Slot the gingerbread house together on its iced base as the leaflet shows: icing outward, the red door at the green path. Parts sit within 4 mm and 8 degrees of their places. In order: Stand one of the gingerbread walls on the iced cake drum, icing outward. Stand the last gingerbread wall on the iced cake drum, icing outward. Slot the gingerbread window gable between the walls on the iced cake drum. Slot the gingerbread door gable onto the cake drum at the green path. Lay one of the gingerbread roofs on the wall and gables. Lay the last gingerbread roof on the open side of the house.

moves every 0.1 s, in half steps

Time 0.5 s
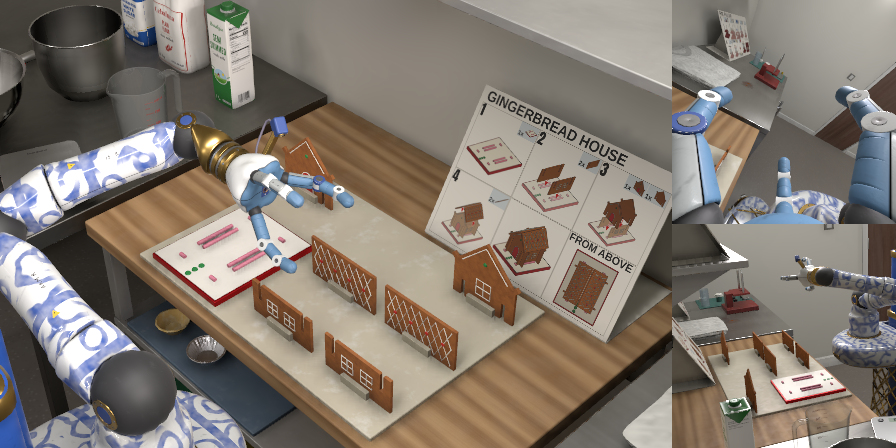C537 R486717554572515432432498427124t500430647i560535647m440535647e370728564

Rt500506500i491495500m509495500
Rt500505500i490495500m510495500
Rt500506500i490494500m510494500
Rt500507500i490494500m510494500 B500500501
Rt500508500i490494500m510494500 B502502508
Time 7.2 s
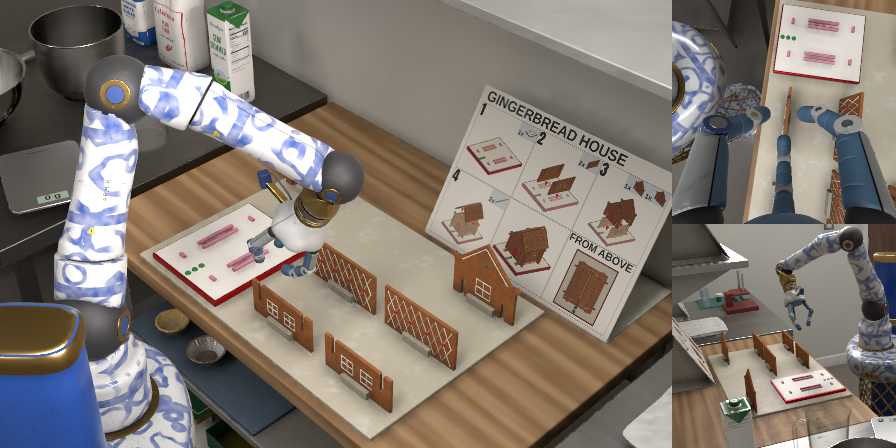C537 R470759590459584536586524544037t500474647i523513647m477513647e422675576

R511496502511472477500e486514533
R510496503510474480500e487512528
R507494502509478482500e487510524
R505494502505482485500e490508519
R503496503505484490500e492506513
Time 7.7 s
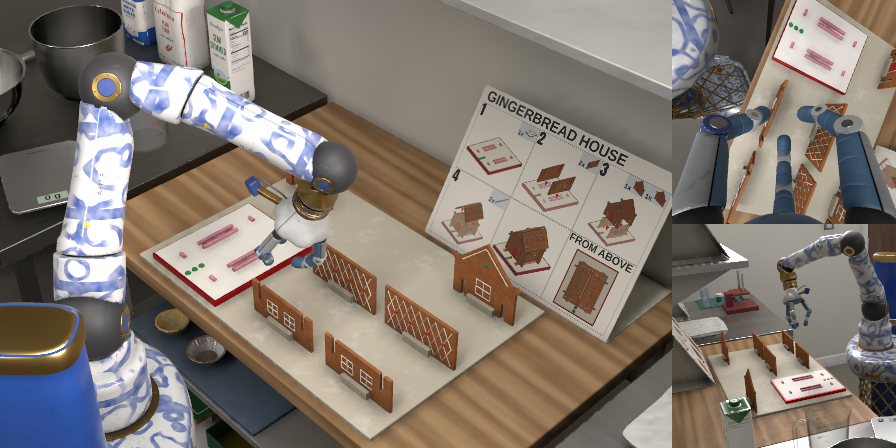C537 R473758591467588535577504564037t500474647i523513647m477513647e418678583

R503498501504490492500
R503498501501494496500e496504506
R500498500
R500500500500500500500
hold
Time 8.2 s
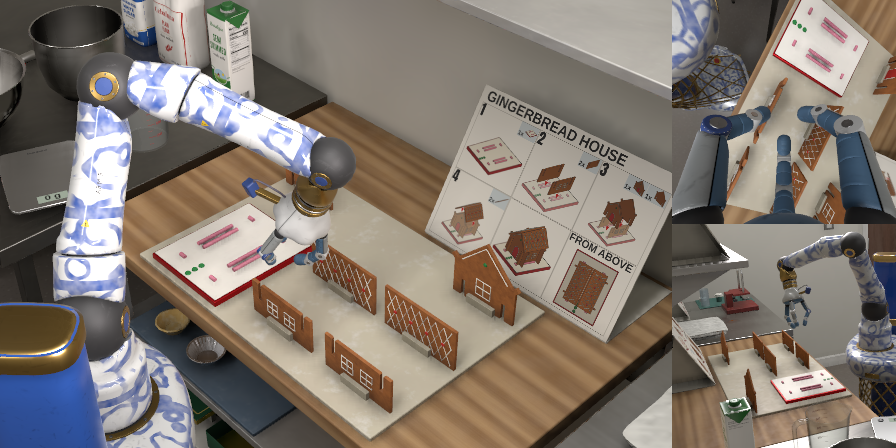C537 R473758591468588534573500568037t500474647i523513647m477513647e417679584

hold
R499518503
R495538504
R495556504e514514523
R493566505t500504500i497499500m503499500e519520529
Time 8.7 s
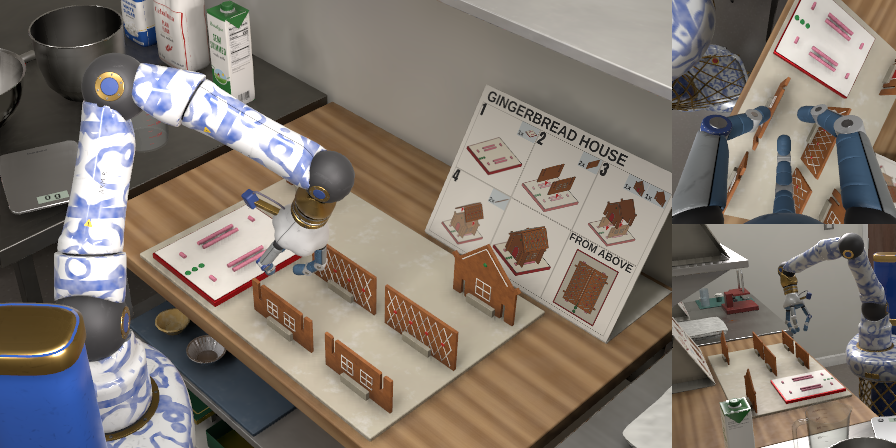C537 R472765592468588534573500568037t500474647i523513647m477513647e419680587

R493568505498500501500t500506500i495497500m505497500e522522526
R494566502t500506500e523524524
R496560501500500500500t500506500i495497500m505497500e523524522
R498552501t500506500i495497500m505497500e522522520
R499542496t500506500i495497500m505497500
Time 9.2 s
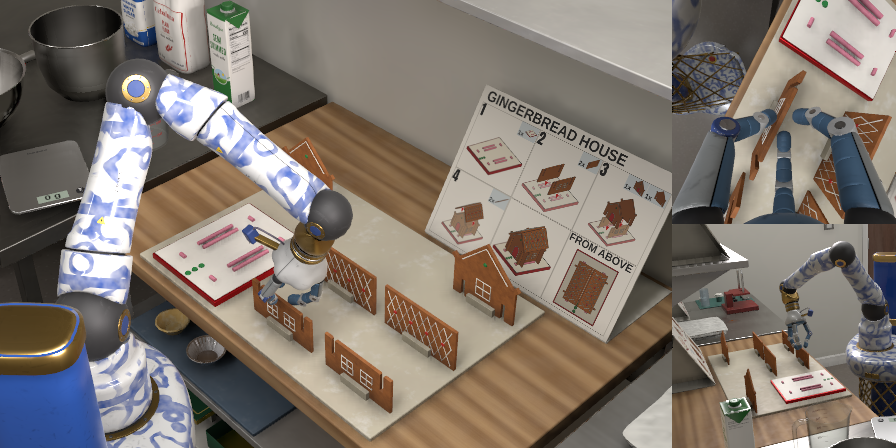C537 R471783592467588534573501568021t500483647i517510647m483510647e425687593

R497530497t500506500i495497500m505497500
R497514497t500506500i495497500m505497500
R499504498t500506500i495497500m505497500
Rt500501499i499499499m505497499
Rm506496499
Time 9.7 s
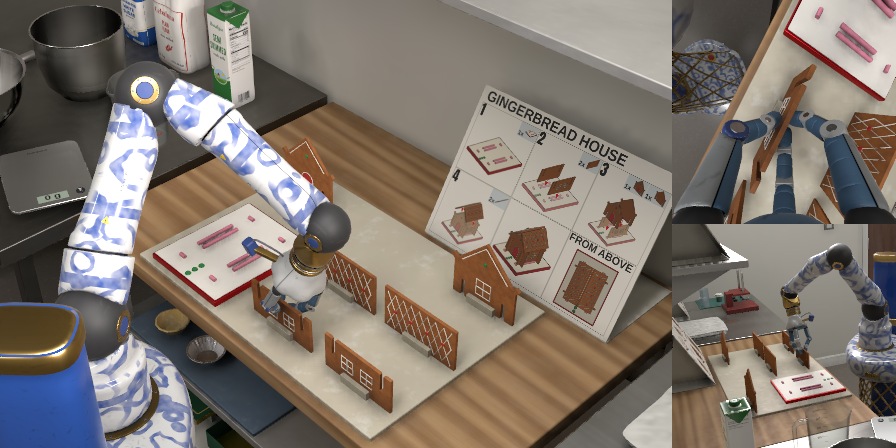C537 R471787592467588534573501568010t500488648i511507648m489507648e427688594

Rm506495499
hold
Rt500504498i497498499m504497497
Rt500508496i492495496m508494494
Rt500512494i488493493m513491490
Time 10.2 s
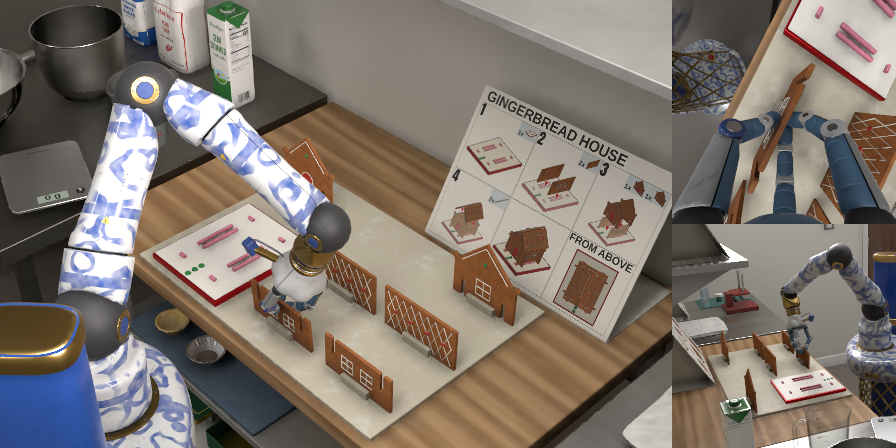C537 R471787592467588534573501568005t500487647i509506646m494506647e427688594

Rt500513494i489493493
R500496500
R500478500m510491493
R499460503500502500500
R490452514500506500500
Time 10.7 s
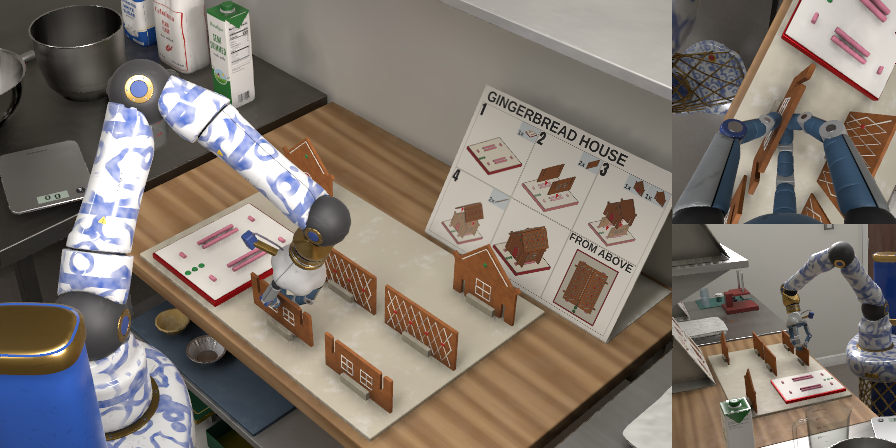C537 R471782592468588534574501568003t500488647i508505645m495506646e424686592

R483452529500514500500e449480488
R477464538501524502500
R475480543501532502500
R473488543501536502500
R471490544501536502500i492493495m509490493
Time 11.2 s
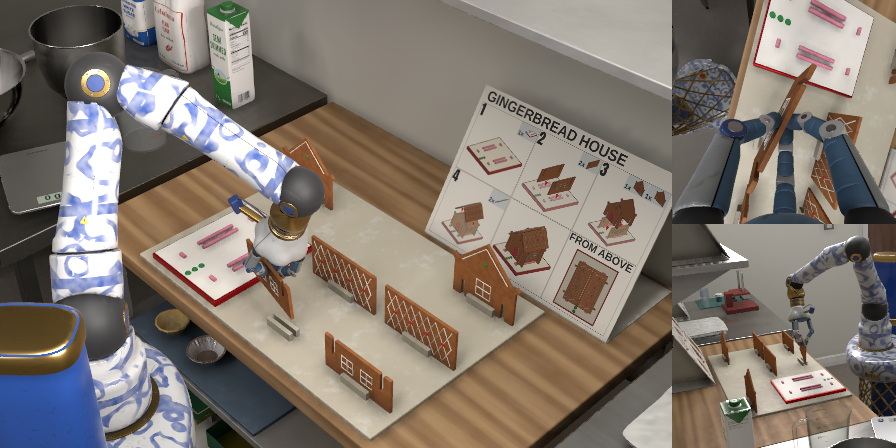C537 R465774602476588541587502549003t500489647i508505645m495506646e409682590

R473492543501536502500
R473492543501534502500
R474492545500534500500
R474494545500536500500e424524514
R473496543501536502500e424530514
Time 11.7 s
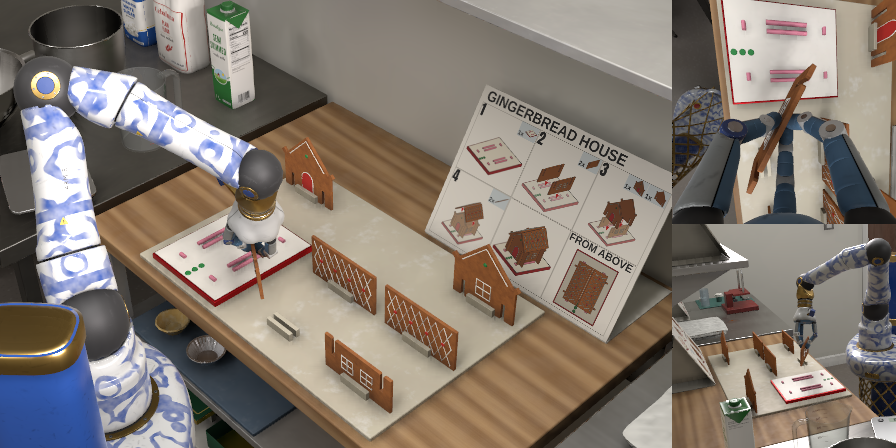C537 R458772614490588546598503517003t500488647i508505645m495505646e390685592

R472496546503534501500e427532509
R472496546503534501500i492492494m508489493e425534505
R472496546503536501500e427538504
R471498544503536501500e429542502
R471498544501536502500e431544497
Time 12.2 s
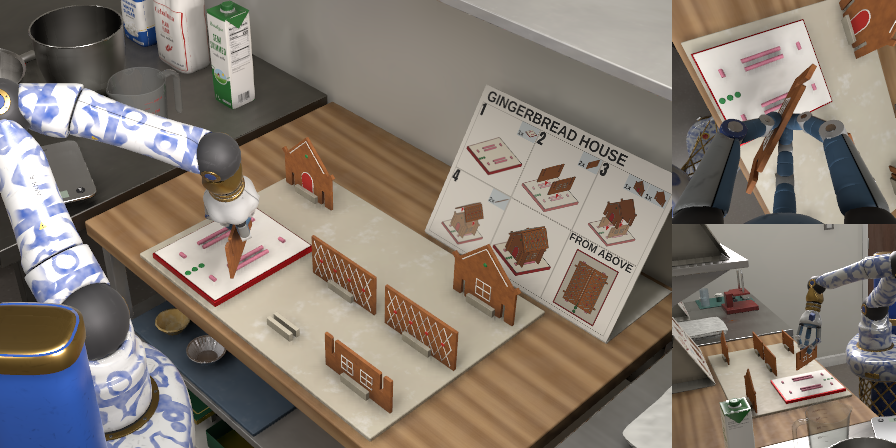C537 R450772626504588547599504484003t500488647i508505645m495505646e370695594

R474498545501536502500e435546495
R474500545503536501500e439548494
R472500546503536501500e442550493
R472500546503536501500e447552493
R472504546503534501500e453552493
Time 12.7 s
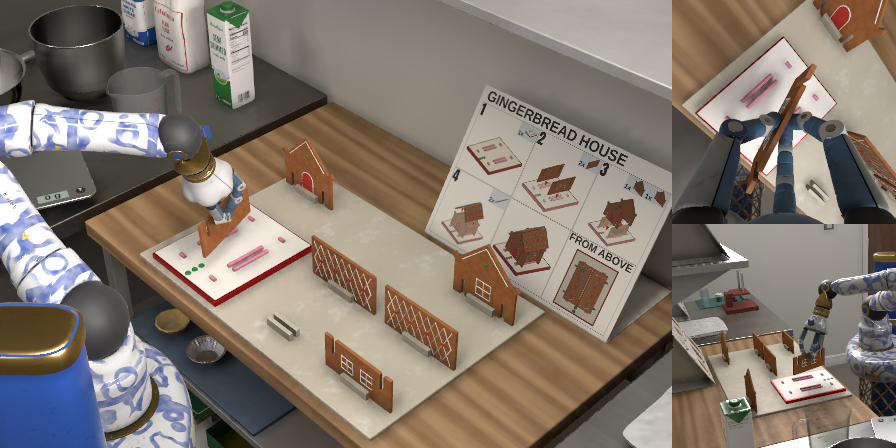C537 R443772638519588543587505452003t500488647i508505645m495505646e353708592

R472506546503534501500t500513493i493492495
R472510548503532501500
R472514546503528501500
R482520532503518501500
R492520513501508502500m507489494
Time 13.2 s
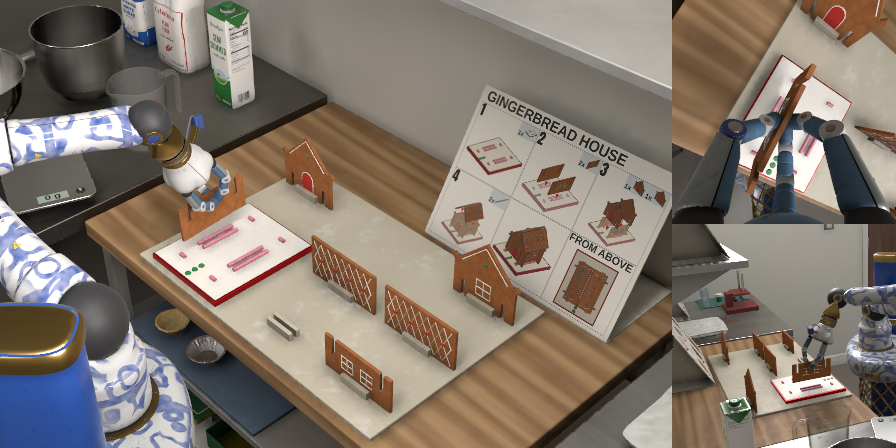C537 R437776650529588538572507431003t500488647i508505645m495505646e345720592

R499514503
R500508500
hold
hold
R500500500
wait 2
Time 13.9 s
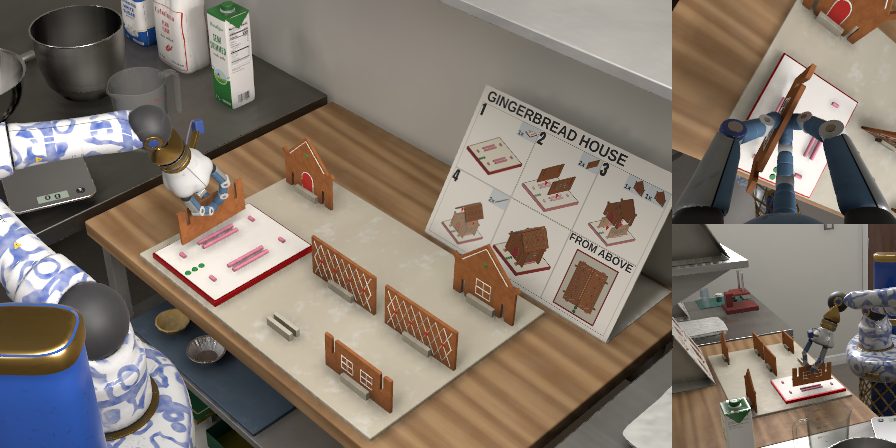C537 R436778650529588538571507430003t500488647i508505645m495505646e345721592

hold
R504500499500502500500
R508500497501504504500i494492496
R511500496500504506500
R507504495e508502510
R502508499
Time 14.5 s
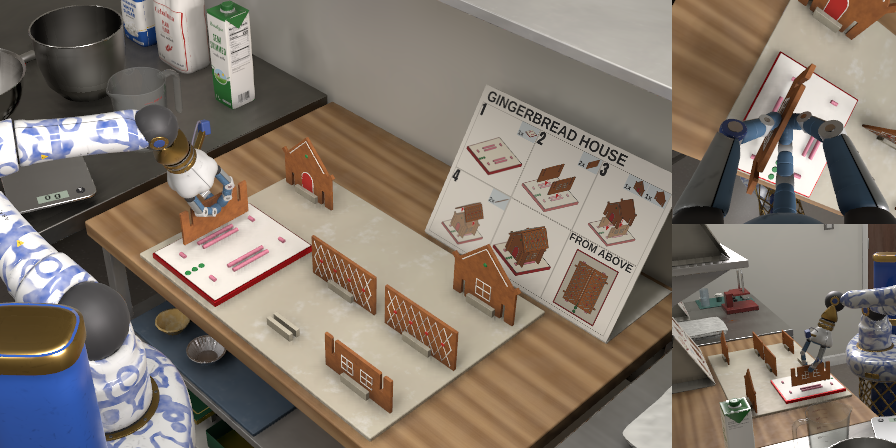C537 R438779649527589537569509428003t500488647i508505645m495505646e347721594

R500510500
R500510500
R500510500t499514492m506489494
R500510500
R500510500
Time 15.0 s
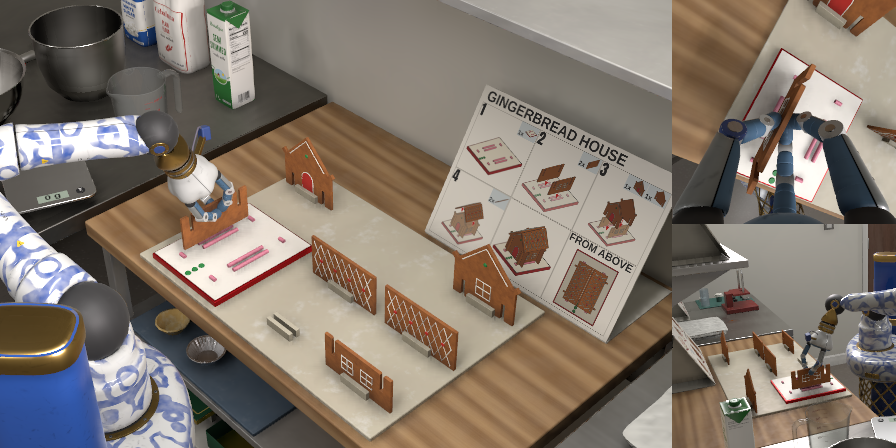C537 R438782649527589537569509428003t500488647i508505645m495505646e346722594

R499508498
R499508498
R500510500
R500508500
R500508500
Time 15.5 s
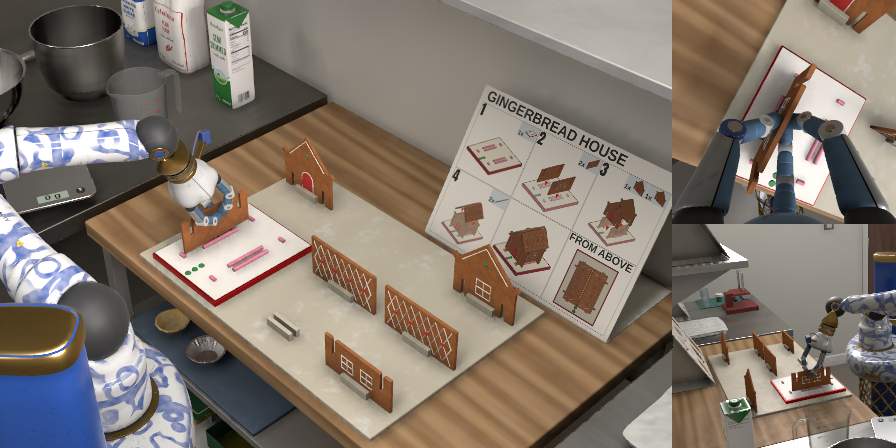C537 R438783649527589537569509428003t500488646i508505645m495505646e346723594

hold
R501500502500500500500
hold
hold
hold
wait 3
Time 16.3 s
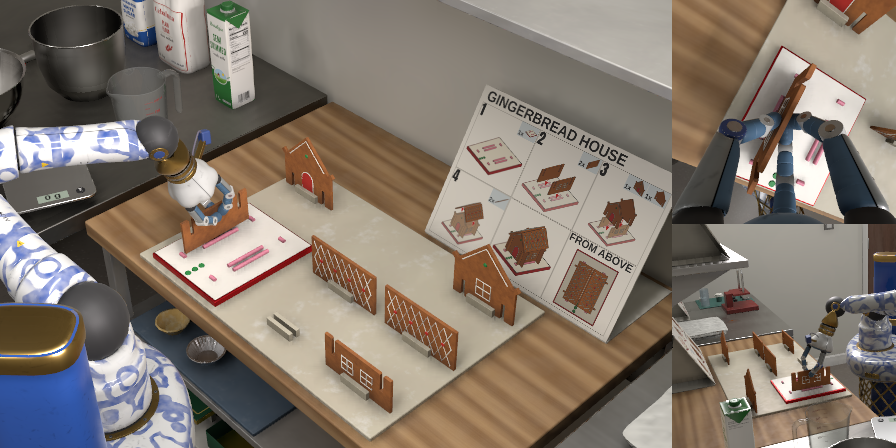C537 R438783649527589538569509428003t500488646i508505645m495505646e346723594

R500498500
R500494500
R502494499
R502498499498502501500
R502502499
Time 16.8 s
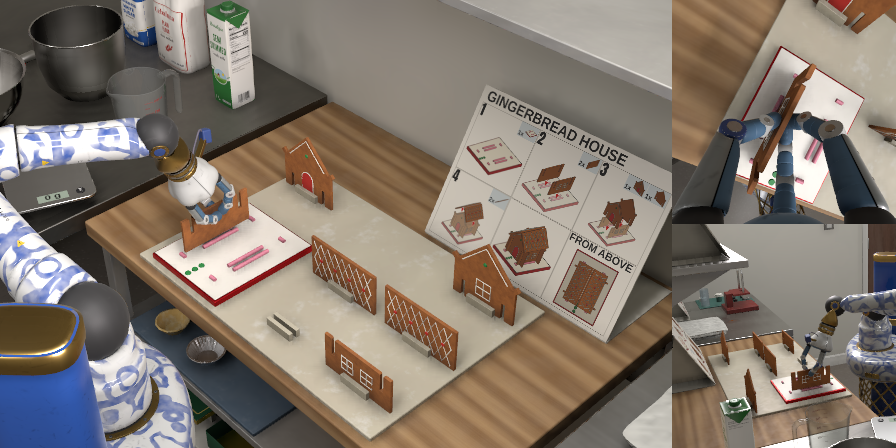C537 R438783649527589537568509428003t500488646i508505645m495505646e346722594

R500504500
R499504498
R499506498t499514493i495491495m506489495
R500506500
R500504500
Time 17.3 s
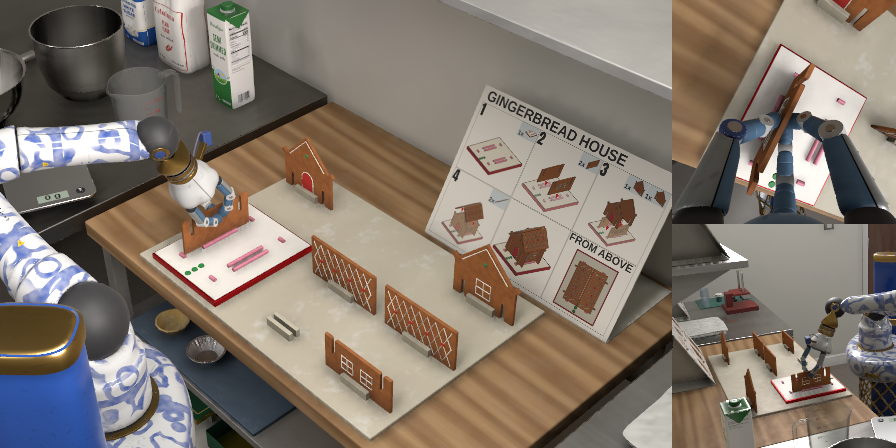C537 R438784649527589536568509428003t500488647i508505645m495505646e346723595

R500502500
R500504500
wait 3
R500502500
R500496500
R500494500502500499500
R499496498503502497500
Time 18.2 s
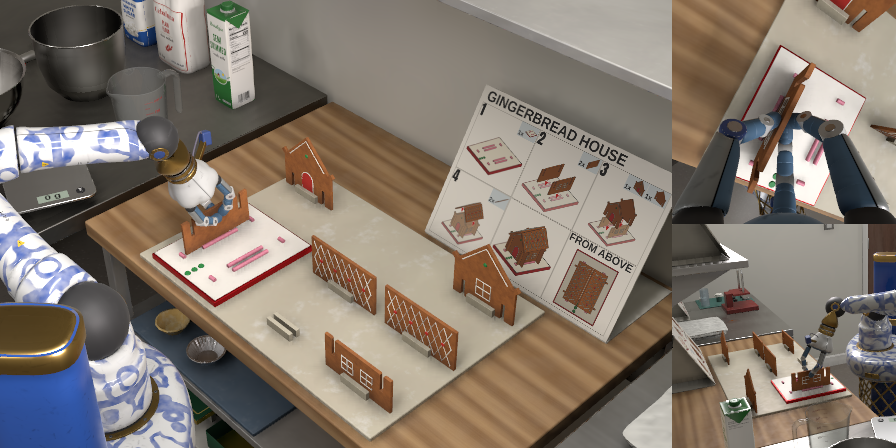C537 R438784649528589537568509428003t500488647i508504645m495505646e346722594

R499498498505502496500
R500502500503500497500
R500506500
hold
R500504500
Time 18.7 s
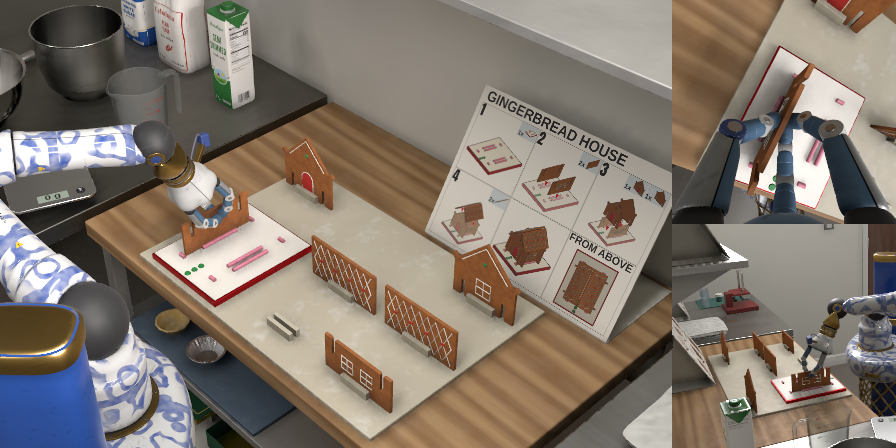C537 R438784649530587538568509427003t500488647i508504645m495505646e345724593

hold
R500502500
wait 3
Rt500508496i497495497m503495497
R500500500t500501500i500499500m500499500
Rt500499500i501500500m499500500
Rt500499500i501501500m498501500
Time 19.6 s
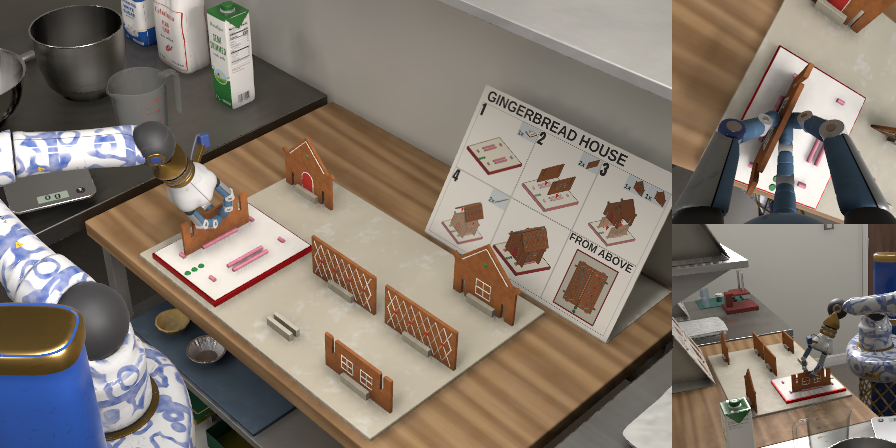C537 R438785649530587539568509427006t500486647i509505645m495506646e345724593

Rt500498500i502501500m498501500
Rt500498499i503501500m497501500
Rt500492499i508504500m488505500
R500496500t500488499i512507501m484507500
R502480499t500491500i510506501
R503460497e503488497
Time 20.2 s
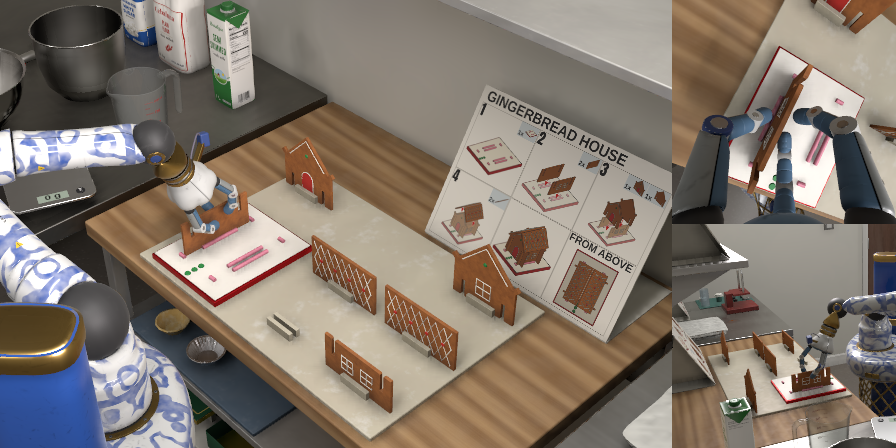C537 R438783649530587539568509427031t500475646i520511646m481512646e345723593

R503448497
R506442494500502500500
R523450469500508500500
R540464444497518499500
R544478433497528499500e505502507
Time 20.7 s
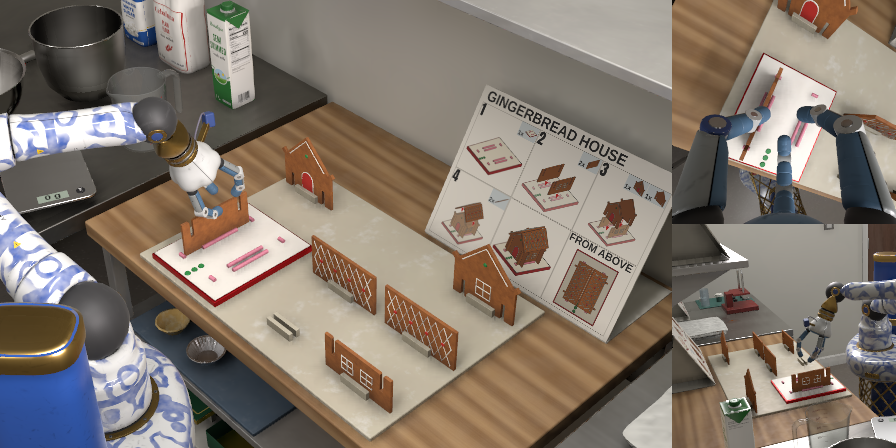C537 R443770642532588536563509423036t500474647i522513646m477513646e347717591

R544488432497534499500e505512513
R546492431497536499500e506514517
R546494431497538499500e512516521
R544496433497538499500e515516524
R544498433497538499500e520514527
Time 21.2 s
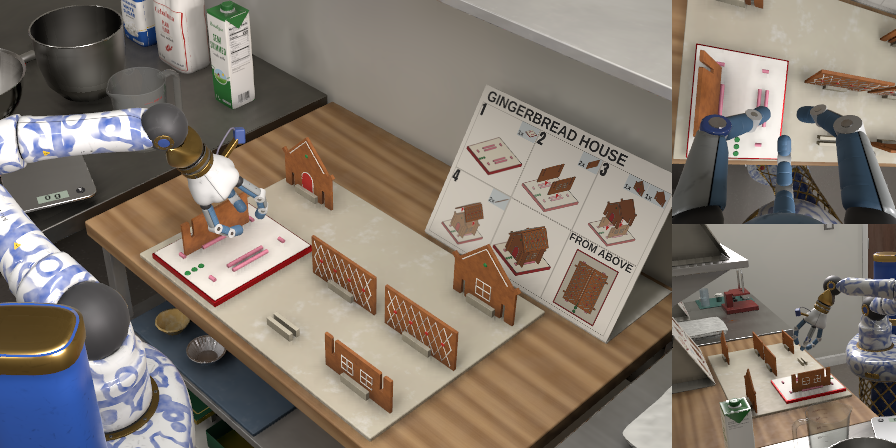C537 R455767624542588522535507407036t500474647i522513646m477514646e349720596

R546498433497538499500e526512531
R546498433497538499500e531512534
R546498433497538499500e538510535
R546498431496538499500e540510537
R544500433496536501500e546508539
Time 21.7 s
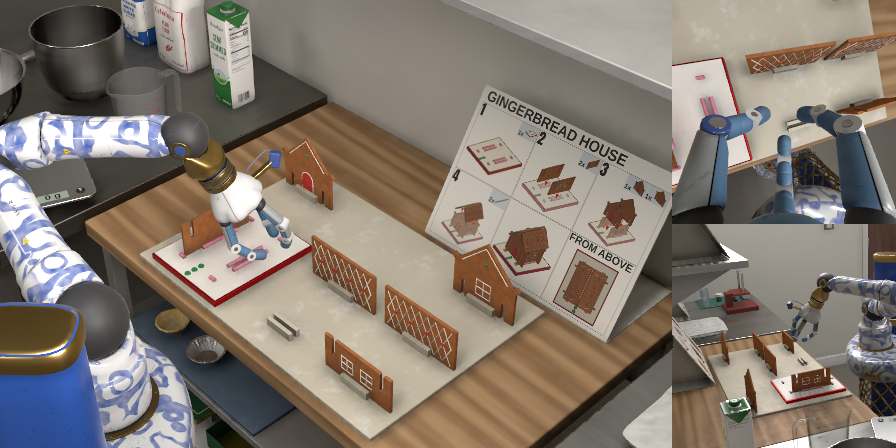C537 R468767605547588505500505400036t500474647i522513646m477514646e358722605

R544502433498536501500
R546502433497538499500
R546502433496538499500
R546502433496536501500
R546502433498536501500
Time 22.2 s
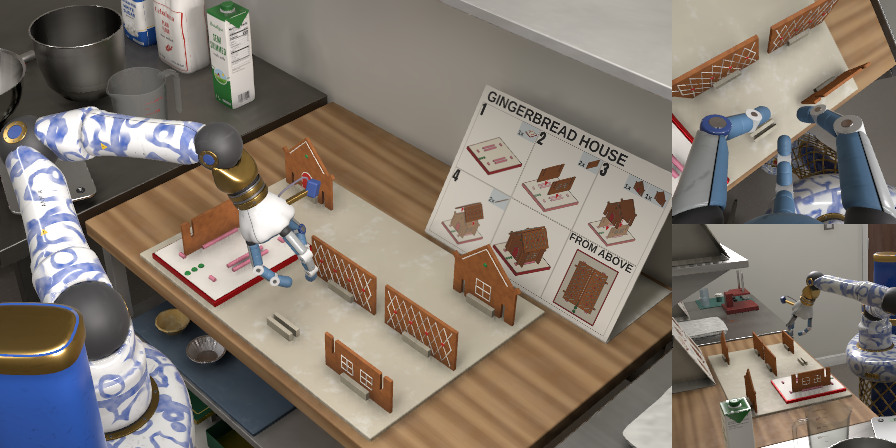C537 R481768586545588487467503406036t500474647i522513646m477514646e375722615

R546502433497538499500
R546504433497538499500e584512528
R546506433498536501500e589512524
R546508433498534501500
R546512431498532501500
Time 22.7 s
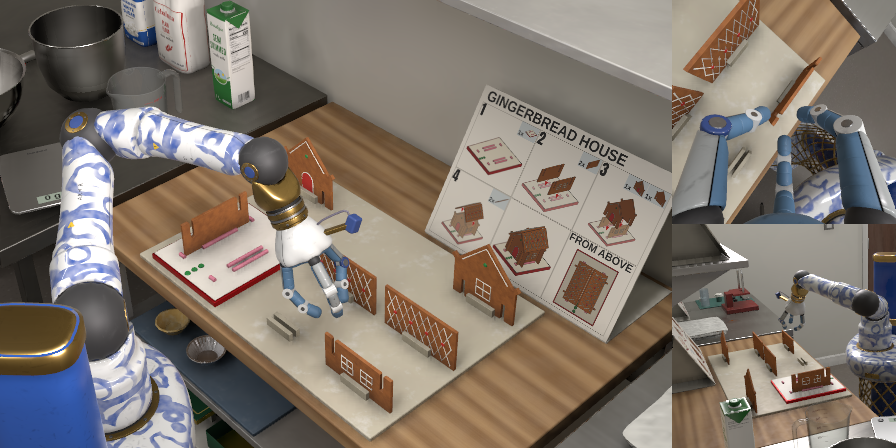C537 R493769567537588471437501423036t500474647i522513646m477514646e398723621

R544516433498526501500
R533522455498516501500
R515524478
R504514492
hold
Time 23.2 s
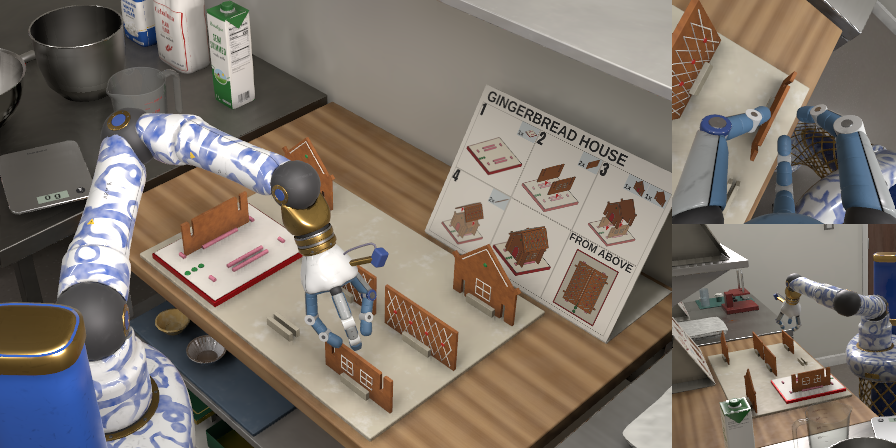C537 R500774557532588466427500432036t500474647i522513646m477514646e412724622

hold
hold
R504518499t500505500i496498500m503498500
R510538499502502499500e513518506
R508550499t500505500
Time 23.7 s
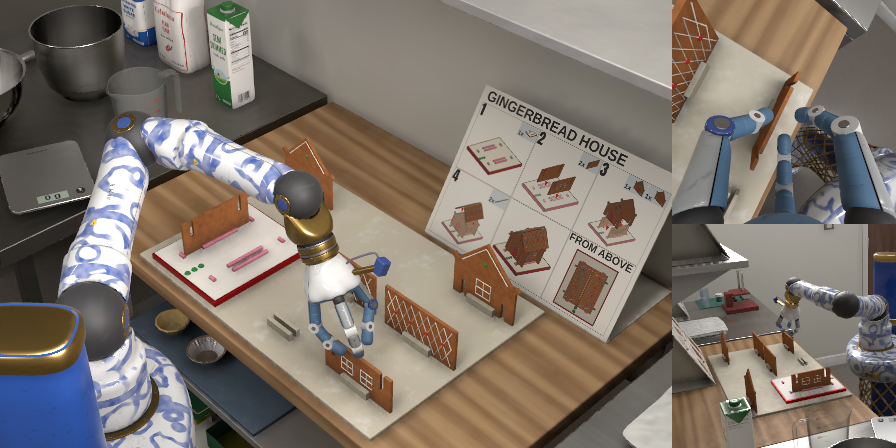C537 R501780557532588466426500432029t500478647i519511646m480512646e413726622

R504552501t500505500i496498500m503498500
R503546501t500505500i496498500m503498500
R503534503t500505500i496498500m503498500
R503518503t500505500i496498500m503498500
Rt500505500i496498500m503498500
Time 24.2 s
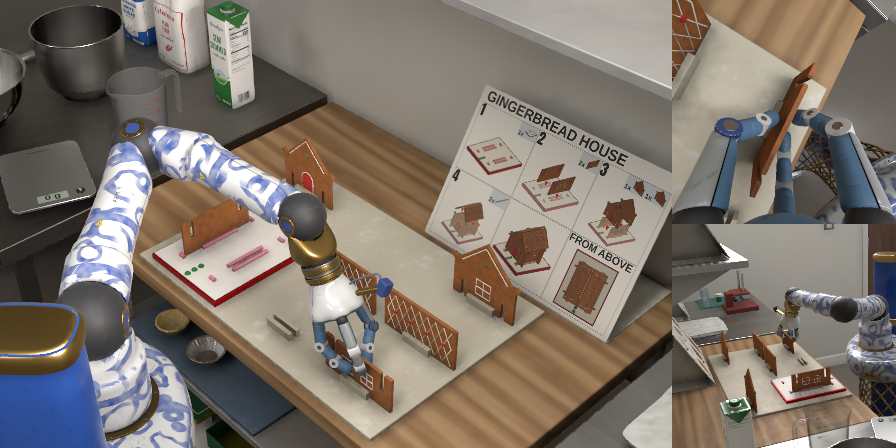C537 R502789557532588466426500432018t500485647i514508647m484510646e415729623

Rt500505500i496498500m503498500
Rt500505500i496497500m503498500
Rt500501500i500499500m504498500
Rt500500499m504498500
Rm504497500
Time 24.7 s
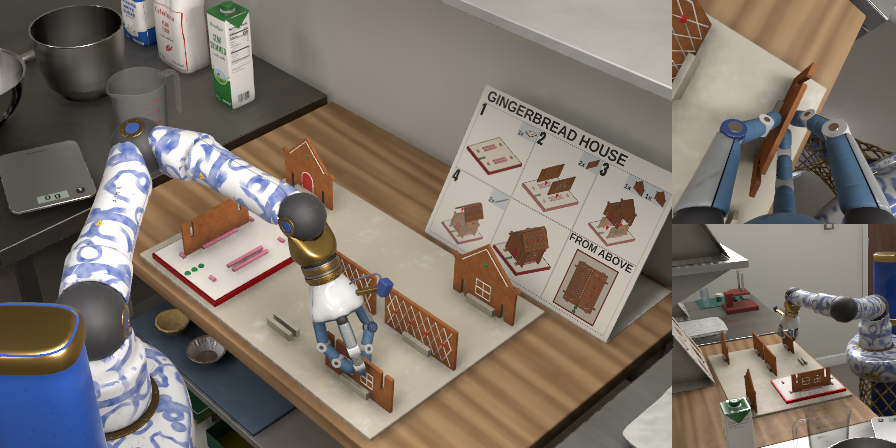C537 R502789557532589466426501432012t500487647i513507647m488508647e415729623

Rm504497500
Rm505497500
Rt500501500m505496500
Rm506496499
Ri499499499m503497498
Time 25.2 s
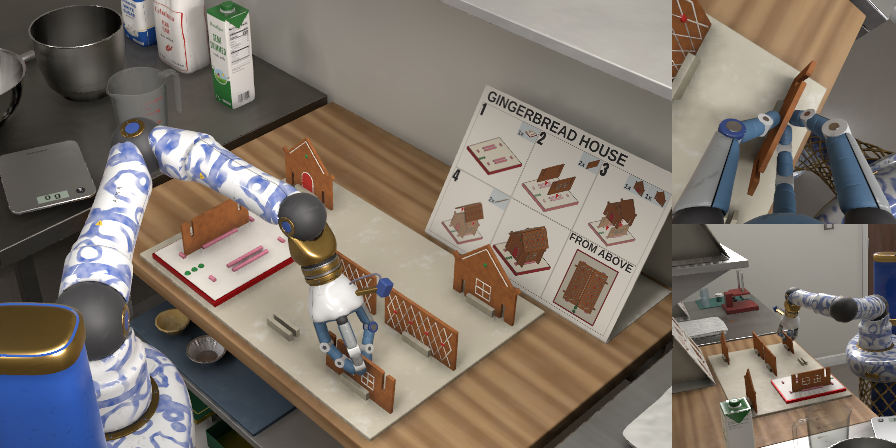C537 R502789557532589466426501432010t500486647i513507647m492506648e415729623

Rt500506497i493497497m507495495
Rt500510495i489494494m511492492
Rt500512494i487493493m513490491
Ri491494494
hold
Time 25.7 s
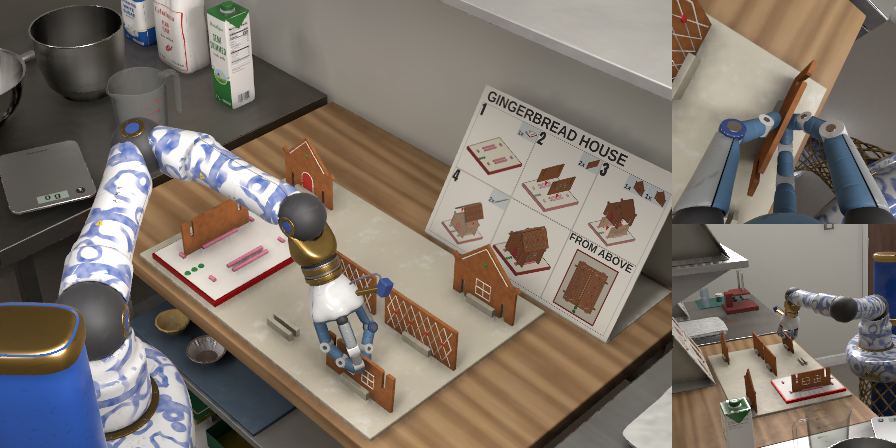C537 R502789557532589466426501432003t500488646i507505644m495505646e415729623

R500496500i492494495
R500480500
R496462501
R490448514500496500500e478484497
R480446528500490500500e460488499
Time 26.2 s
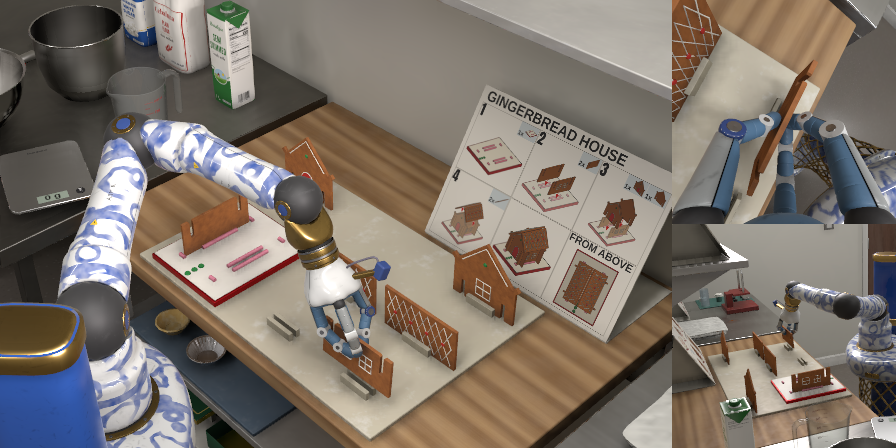C537 R501780559533588467428501431003t500488647i508505644m495505646e412727623

R471454544500480500500
R464464553502470499500
R460472556502466499500
R462476554502464499500t500512494i493494495m510490492
R464478553502464499500
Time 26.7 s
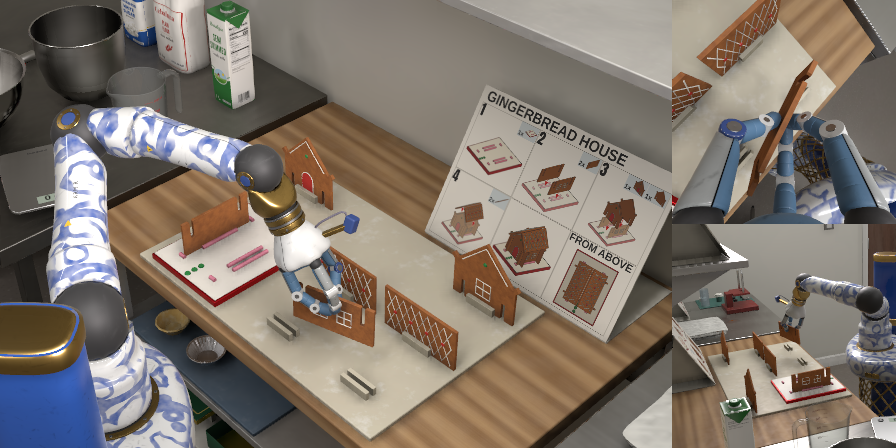C537 R491771574542588479451503413003t500488646i508505644m495505646e392721620

R464480555500464500500
R462482556500466500500e434490476
R462482556502466499500e440492474
R462484556503464501500
R464486555503464501500
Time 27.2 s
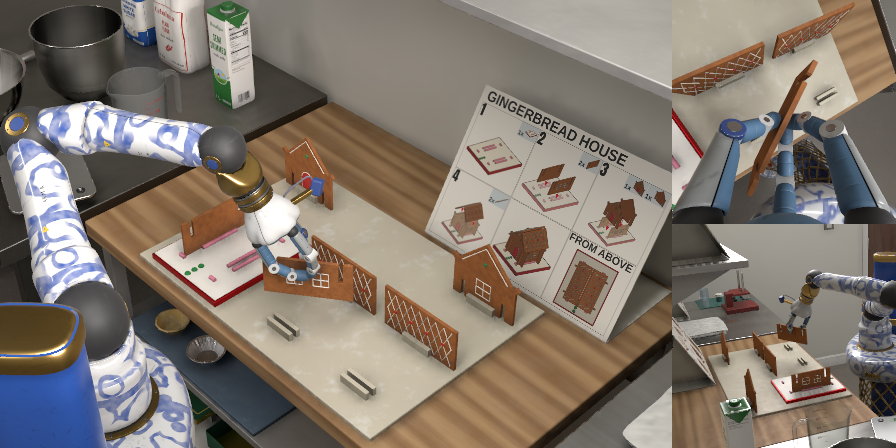C537 R481767589546588495483504402003t500488646i508505644m495505646e374717613

R464488555503464501500i493493496m509489493
R462488556502466499500
R462490556502466499500
R463492558503464501500
R465494557503464501500
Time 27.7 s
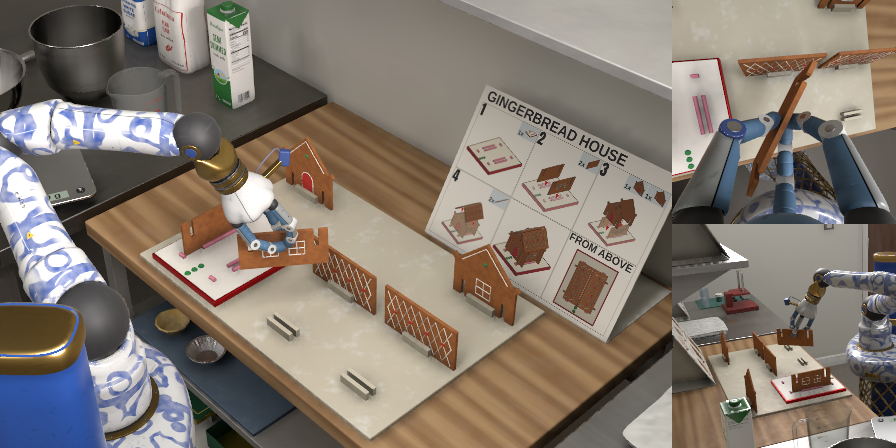C537 R471764605545588512516505401003t500488647i508504645m495505646e362713603

R465494557503464501500e473488471
R462498556503464501500
R462502556501464502500
R462506556501464502500
R465512557503464501500
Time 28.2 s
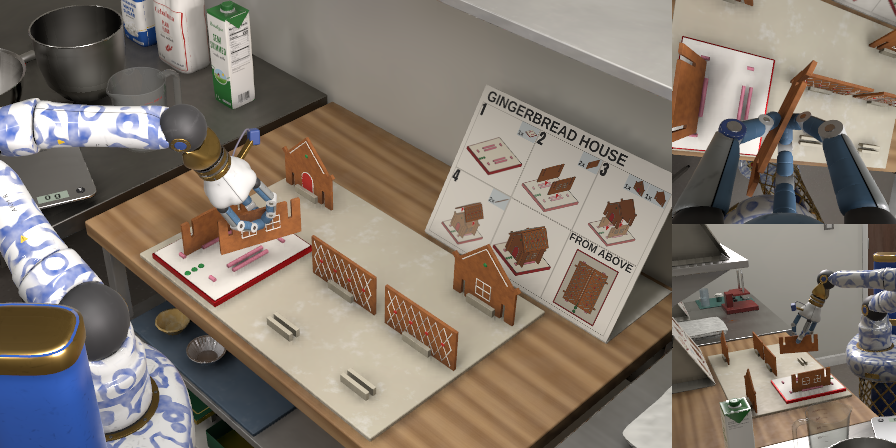C537 R460765621538588527548506412003t500488647i508504645m495505646e356710596

R466520554503464501500
R469530551503466501500
R475546543503470501500e504494501
R482556532501476502500i494493496
R489548517501484502500
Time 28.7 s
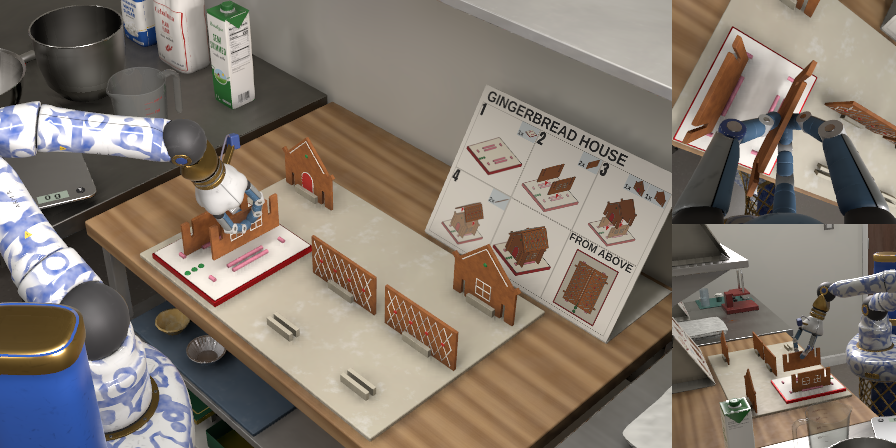C537 R453776633528589537569508428003t500488647i508504645m495505646e356708594

R495532504
R499518498
R500508500
R502504499
hold
